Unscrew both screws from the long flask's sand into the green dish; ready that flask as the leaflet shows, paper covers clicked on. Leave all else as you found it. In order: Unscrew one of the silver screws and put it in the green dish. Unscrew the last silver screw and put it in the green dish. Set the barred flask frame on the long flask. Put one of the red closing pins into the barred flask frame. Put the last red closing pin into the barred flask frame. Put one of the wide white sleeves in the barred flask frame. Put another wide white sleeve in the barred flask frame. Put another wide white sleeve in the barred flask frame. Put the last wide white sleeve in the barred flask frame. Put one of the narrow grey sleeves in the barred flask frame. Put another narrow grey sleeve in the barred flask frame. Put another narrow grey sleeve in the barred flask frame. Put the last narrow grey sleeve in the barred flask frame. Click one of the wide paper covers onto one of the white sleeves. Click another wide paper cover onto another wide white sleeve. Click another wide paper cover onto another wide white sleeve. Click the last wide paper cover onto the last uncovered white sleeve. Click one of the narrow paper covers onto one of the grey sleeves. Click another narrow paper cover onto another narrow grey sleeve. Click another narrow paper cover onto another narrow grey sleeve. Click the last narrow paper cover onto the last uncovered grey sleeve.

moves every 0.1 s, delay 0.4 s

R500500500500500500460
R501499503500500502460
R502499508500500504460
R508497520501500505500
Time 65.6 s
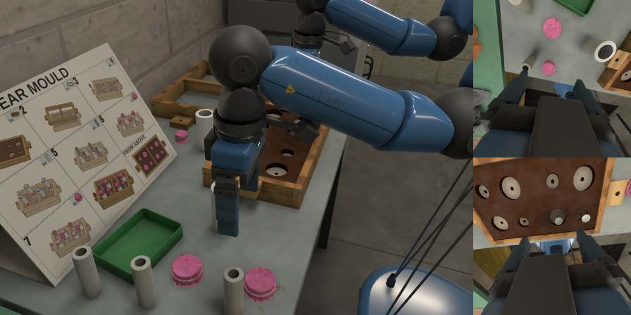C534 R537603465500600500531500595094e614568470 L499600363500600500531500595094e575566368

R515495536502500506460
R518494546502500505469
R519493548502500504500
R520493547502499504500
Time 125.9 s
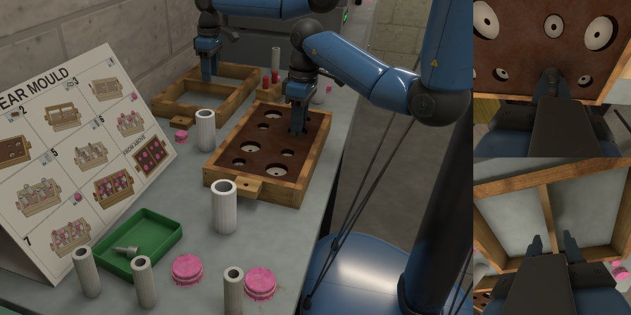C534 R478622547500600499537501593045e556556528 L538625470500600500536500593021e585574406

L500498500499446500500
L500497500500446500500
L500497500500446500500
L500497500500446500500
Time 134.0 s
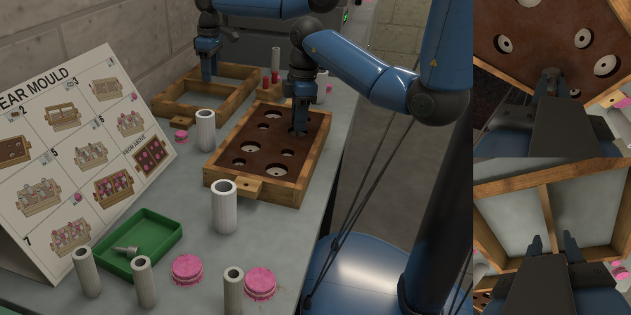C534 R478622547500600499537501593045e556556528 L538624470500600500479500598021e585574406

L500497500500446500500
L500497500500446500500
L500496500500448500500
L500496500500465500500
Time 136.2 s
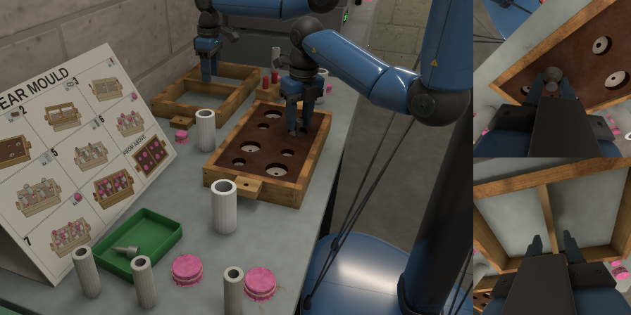C534 R478623548500600499537501593045e556556528 L537624470500600500406500467035e585574406

L500500500500555500500
L500500500500554500500
L500500500500554500500
L500500500500554500500
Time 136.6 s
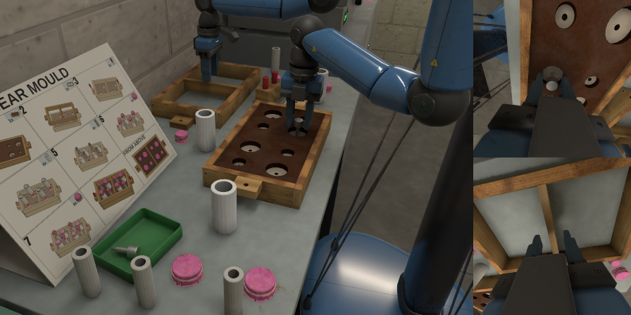C534 R478623548500600499537501593045e556556528 L538623470500600500410500545035e585574406

L500500500500554500500
L500500500500554500500
L500500500500554500500
L500500499500554500500
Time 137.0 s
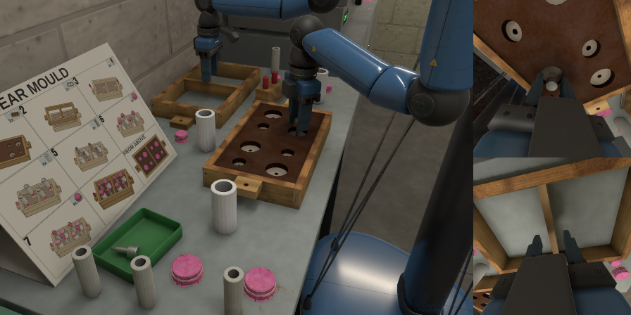C534 R478623547500600499537501593045e556556528 L537623470500600500474500596035e585574406

L500500499500554500500
L500500500500554500500
L501500500500554500500
L501500500500554500500
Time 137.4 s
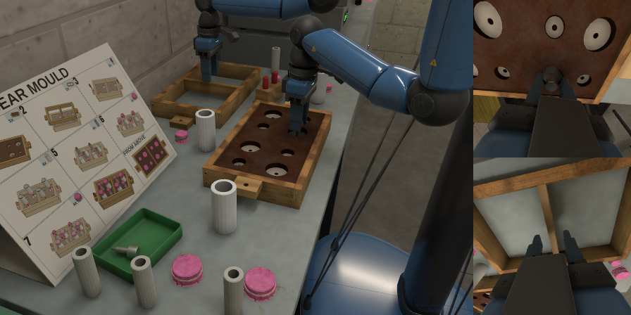C534 R478623547500600499537501593045e556556528 L537624470500600500554500584035e585574406

L500499500500554500500
L500499500500554500500
L500500500500554500500
L500500500500555500500
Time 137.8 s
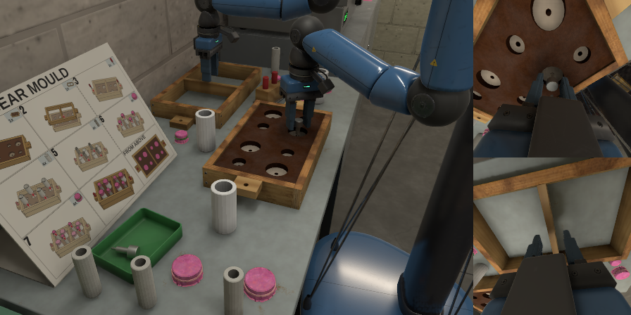C534 R478623547500600499537501593045e556556528 L537624470500600500599500517035e585574406

L500500500500555500500
L500500500500554500500
L500500500500554500500
L500500500501554500500
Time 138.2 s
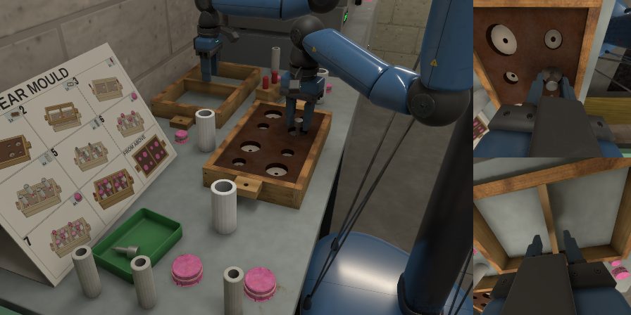C534 R478623547500600499537501593045e556556528 L537624470500600500579500439035e585574406

L500500500501554500500
L501500500500554500500
L501500500500540500500
L500500500500517500500
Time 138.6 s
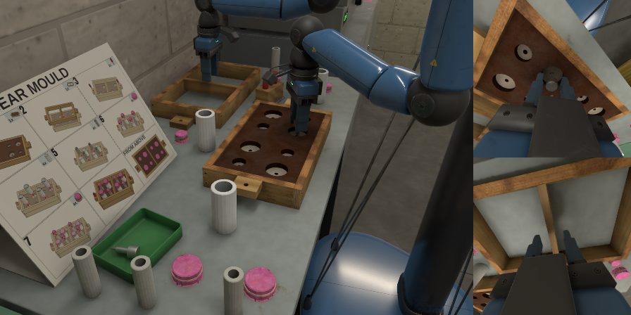C534 R478623547500600499537501593045e556556528 L537624470500600500507500400035e585574406

L500500500500504500500
hold
L500499500500499500465
hold
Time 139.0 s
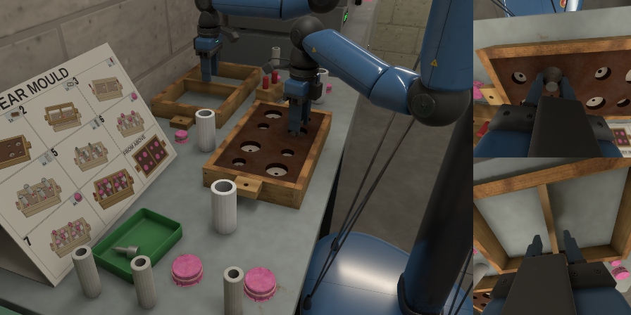C534 R478623547500600499537501593045e556556528 L538624470500600500437500422035e585574406

hold
hold
hold
hold
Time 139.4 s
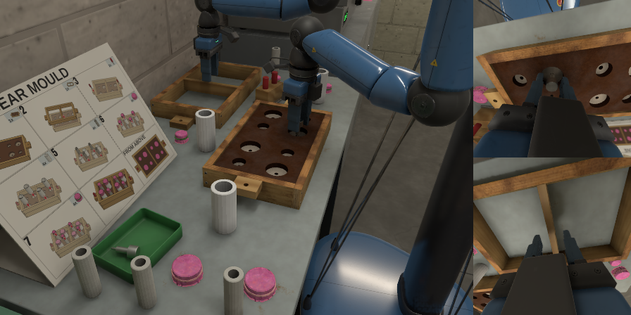C534 R478623547500600499537501593045e556556528 L538624470500600500435500424035e585574406

hold
L500500500500486500500
L500500500500463500500
L500500500500450500500
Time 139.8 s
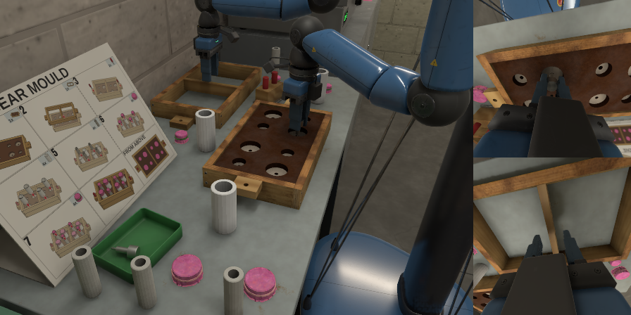C534 R478623548500600499537501593045e556556528 L537624470500600500435500424021e585574406

L500500500500447500500
L500500500500446500500
L500500500500446500500
L500500500500446500500
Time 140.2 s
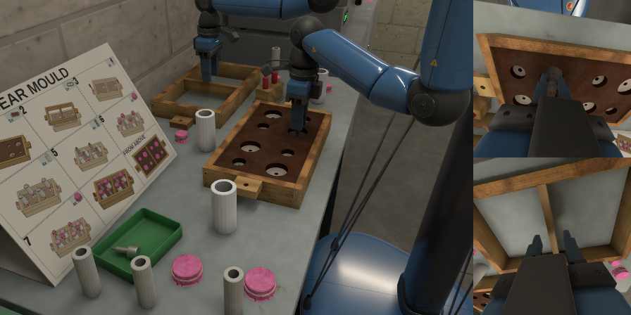C534 R478622547500600499537501593045e556556528 L537624470500600500467500406021e585574406

L500500500500445500500
L500500500500446500500
L500500500500446500500
L500500500500445500500
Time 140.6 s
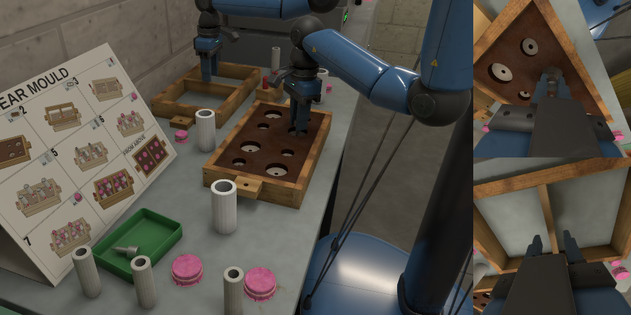C534 R478623547500600499537501593045e556556528 L537624470500600500547500412021e585574406

L500500500500446500500
L500500500500446500500
L500500500500446500500
L500500500500446500500
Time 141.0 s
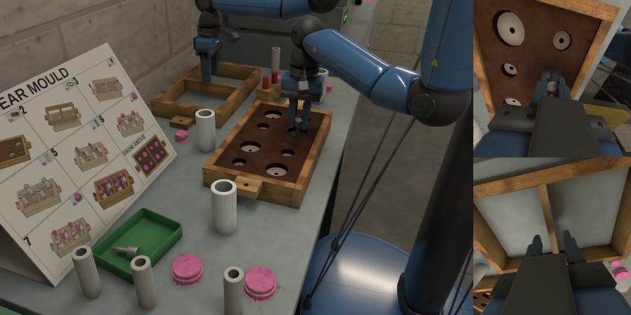C534 R478622547500600499537501593045e556556528 L537624470500600500597500476021e585574406

L500500500500445500500
L500500500500446500500
L500499500500446500500
L500499500500446500500
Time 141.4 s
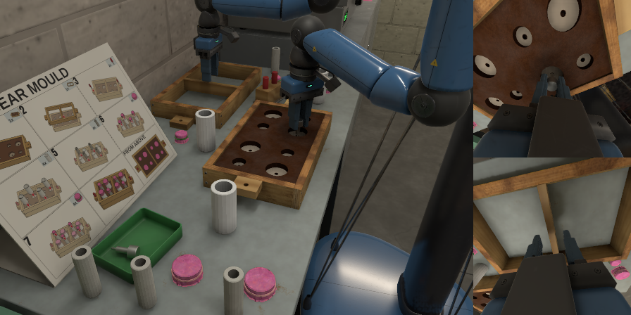C534 R478623547500600499537501593045e556556528 L538624470500600500583500556021e585574406

L500499500500446500500
L500499500500446500500
L500499500500446500500
L500499500500445500500
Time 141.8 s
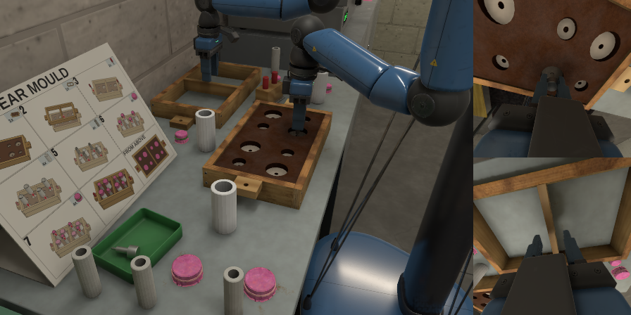C534 R478623548500600499537501593045e556556528 L538623470500600500514500599021e585574406

L500499500500445500500
L500498500500446500500
L500498500500446500500
L500499500500446500500
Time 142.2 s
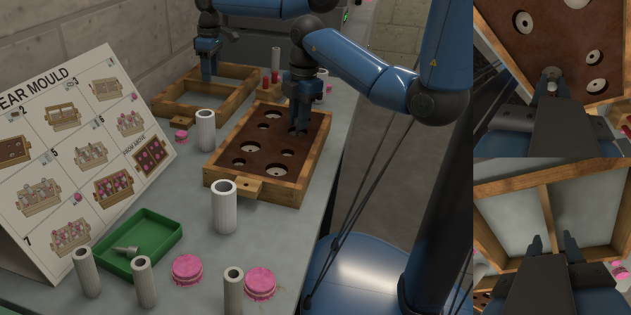C534 R478623547500600499537501593045e556556528 L537623470500600500436500577021e585574406

L501499500500446500500
L501499500500460500500
L500499500500483501500
hold
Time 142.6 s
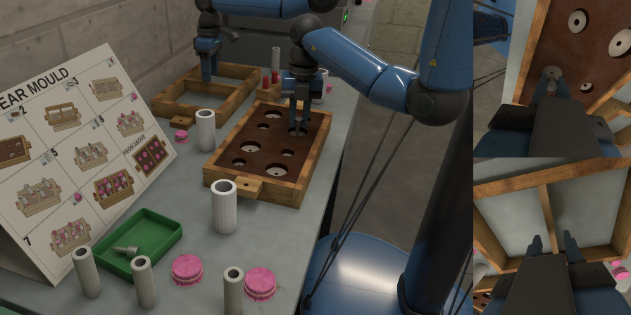C534 R478623548500600499537501593045e556556528 L537623470501600500400501504021e585574407

L500500500500500500500
hold
L500495500
L500487499
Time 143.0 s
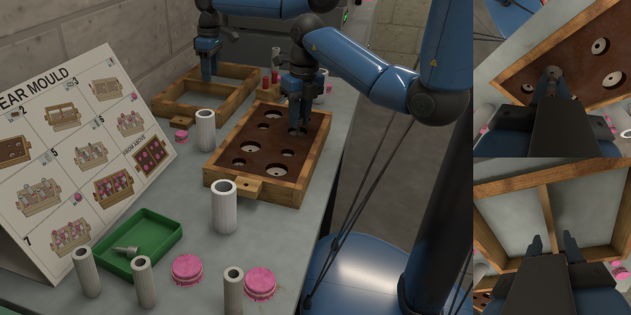C534 R478623547500600499537501593045e556556528 L537622470500600500409500459021e585574406

L495484494499501500500
L487485485496502500500
L476488474494504501500
L467492465493505503500
L464495461492505503500
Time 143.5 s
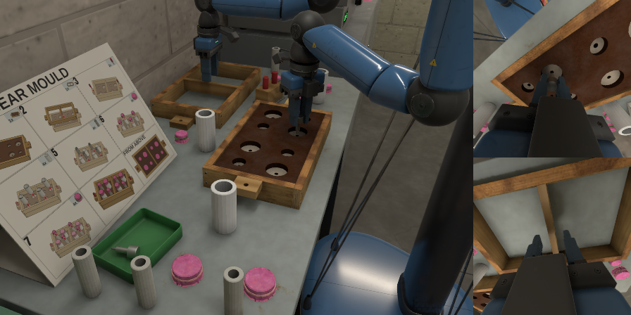C534 R478623548500600499537501593045e556556528 L537620470500600500409500459021e585574407

L463496460491506503500
L463497460490506503500
L463498459489505502500
L462498459488505500500
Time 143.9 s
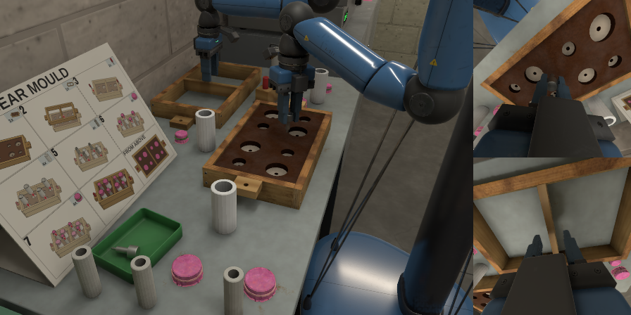C534 R478623548500600499537501593045e556556528 L528615459498600493407496464021e584574408

L463499459487506498500
L463499459486506497500
L463499459487505496500
L464499459487505495500
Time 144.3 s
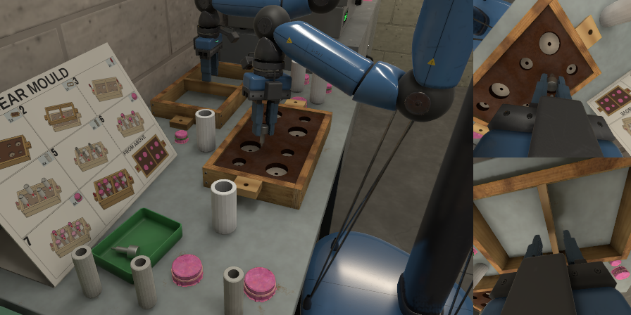C534 R478622547500600499537501593045e556556528 L511614441494598479405488473021e580574411

L464500459487506495500
L463500460488506496500
L463501460489505497500
L463503460489505497500
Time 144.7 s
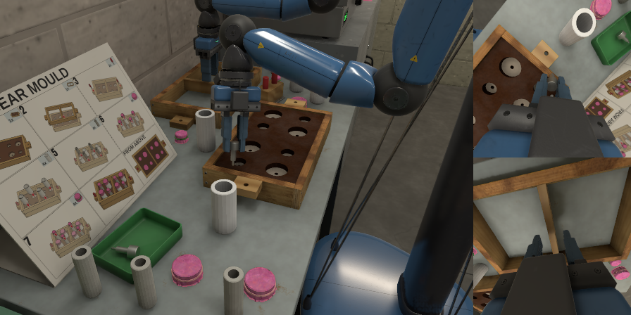C534 R478623548500600499537501593045e556556528 L495613423497592462402489483021e569573416

L463504460489505497500
L464507461490505497500
L466511463490505497500
L473514472492505498500
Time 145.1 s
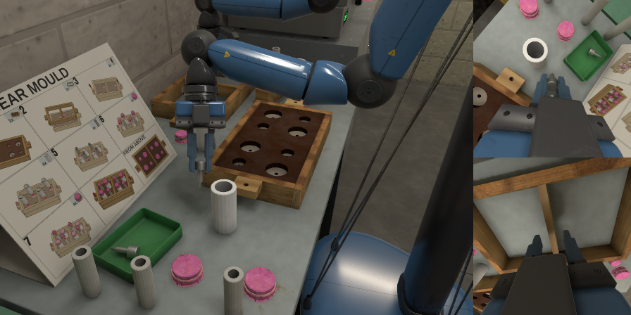C534 R478623548500600499537501593045e556556528 L478614405500584446401494492021e556570417

L484515484495504499500
L493511493497502500500
L498504498
hold
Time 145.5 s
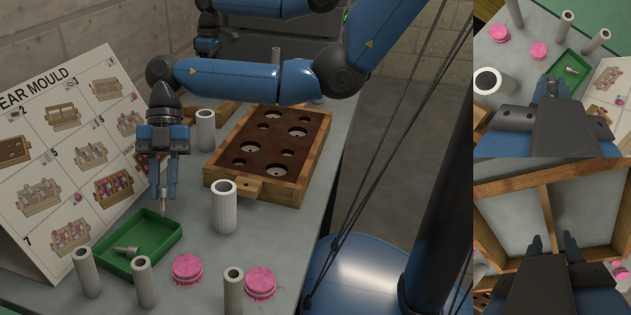C534 R478623547500600499537501593045e556556528 L463617387500574433400499499021e541565416

L500500501
hold
hold
hold
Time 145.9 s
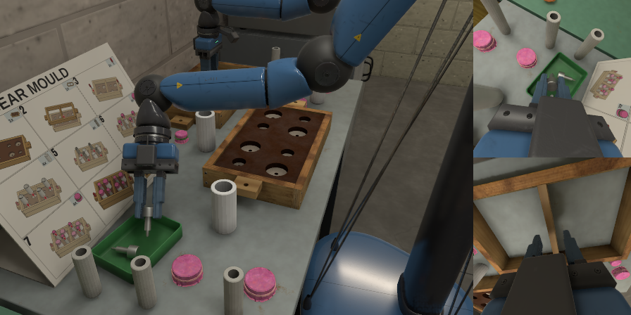C534 R478623547500600499537501593045e556556528 L458622383499571429400500502021e537562415

R501509499 L499506500
R501519499500501499500 L499514500
R500526499 L499517500
R499529500 L499517500
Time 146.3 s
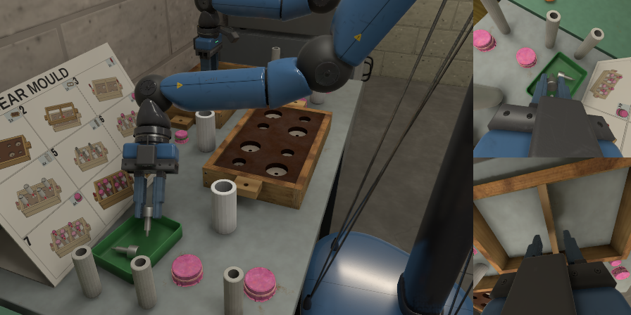C534 R478623547500600499537501593045e556556528 L458622383498571430400500502021e537562416

R501527500 L499515500
R501519500501500501500 L500513500
R501510500 L501507500
hold
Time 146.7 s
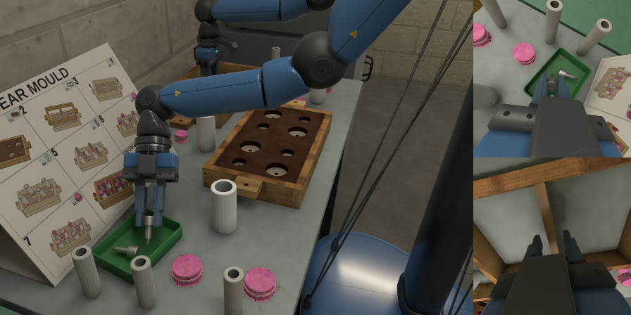C534 R478632547501600499537500593045e554555528 L458628383499571429400500502021e534561416

hold
L500501500500500500500
hold
L500500500
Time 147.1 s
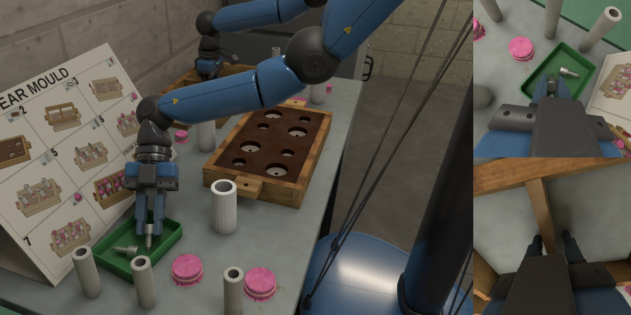C534 R479639547500600500537500593045e551552529 L457632383498571429400500502021e531559416

hold
hold
hold
hold
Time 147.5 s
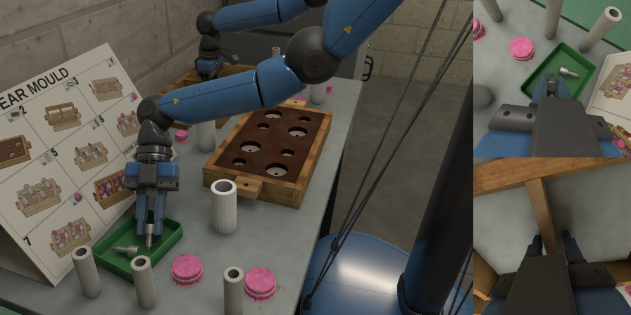C534 R479639547500600500537500593044e551553529 L458632383498570429400500502021e531559416

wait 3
R500500500500500500460 L500500500500500500514
R500500500500500500460
R500500500500500500460
hold
R500500500500500500460
hold
hold
R500493500 L500493500
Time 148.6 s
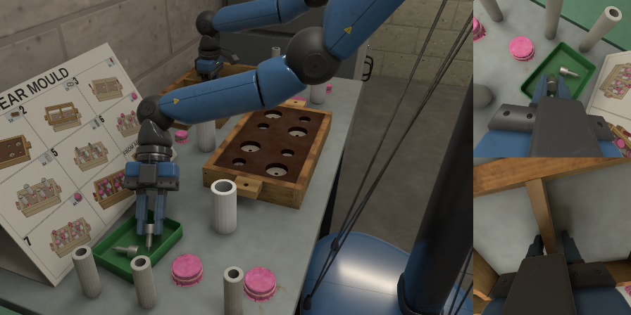C534 R478639547500600500537500593033e551552529 L458632383498570429400500502023e531559416

R500484500 L501484500
R501471498 L502482504504501499500
R505460495 L504486510509502498500
R509454489 L505489513513503497500
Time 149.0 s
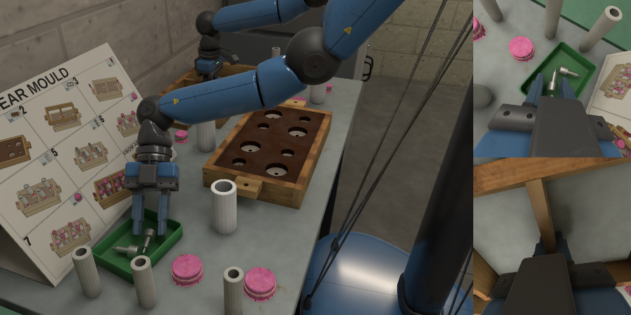C534 R479639547500600500537500593019e551552529 L458632383498570429400500502035e531559416

R514456483 L506491516515504496500
R521463476 L505491518516505496500
R526472470 L505491518516505497500
R528479467 L505491519517505497500
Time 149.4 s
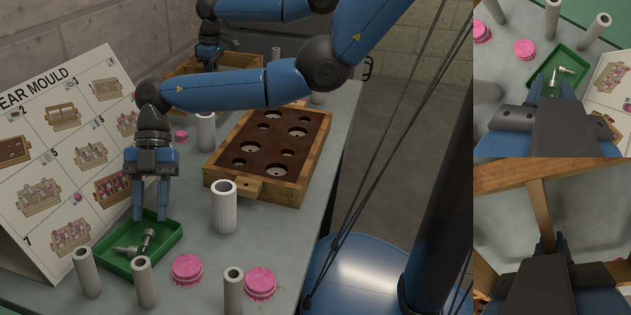C534 R480625546500600500537500593019e556557527 L458626386498577436400502505035e536562415

R529483467 L505490519517505497500
R525488472 L505490518516505498500
R517492480 L505490519516505498500
R509495488 L505490519516505498500
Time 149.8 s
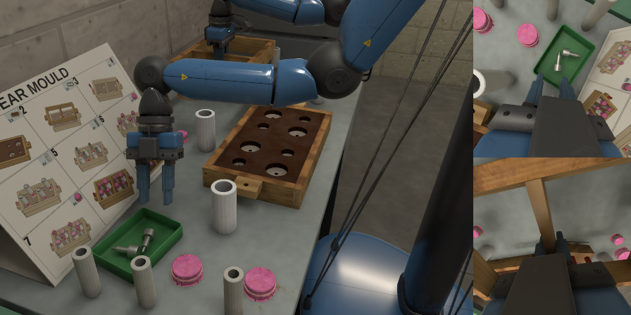C534 R489611534500600500538500593019e566563522 L461622394499590457401505513035e541565414

R504497495 L505491518516505499500
L504492515513504499500
L503493511509503499500
L502496506506502500500
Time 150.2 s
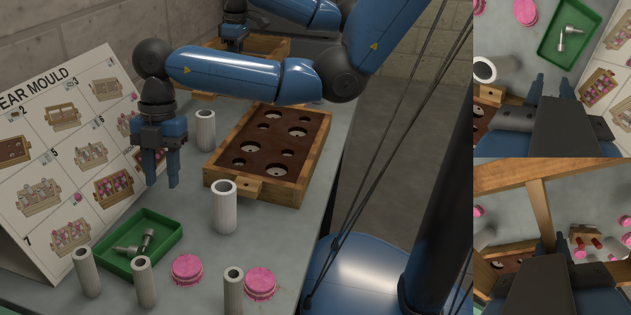C534 R499606524500600500537500593019e575568518 L463617403499598481403504523035e543566412

L501499502
hold
hold
R500498500 L500499500
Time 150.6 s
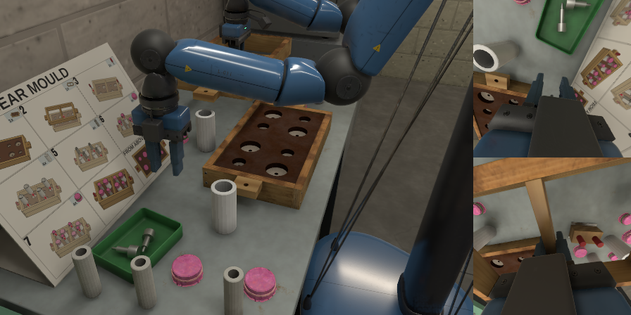C534 R499606523500600500537500593019e576568517 L464614409500600499404500529035e543566410

R500493500e500494500 L500494500e499494500
R500485500e500486500 L500485500e499485500
R501477500e499480500 L501478500e499480500
R501473500e499479500 L501475500e499479500
R501473500e498479500 L501475500e499479500
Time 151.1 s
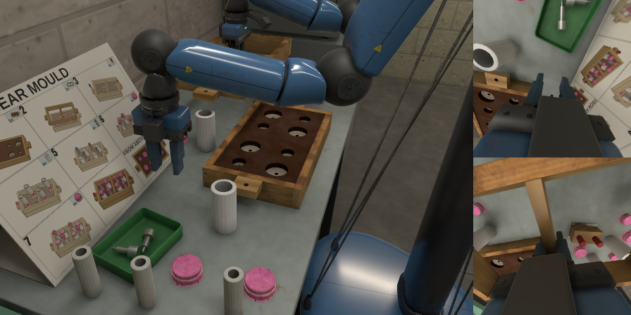C534 R499606523500600500537500593019e576568517 L464614409500600500404500529035e544566410

R501477500e499479500 L501478500e499479500
R500481500e500480500 L500481500e500479500
R500486500e502481500 L500487499e500480500
R501493499
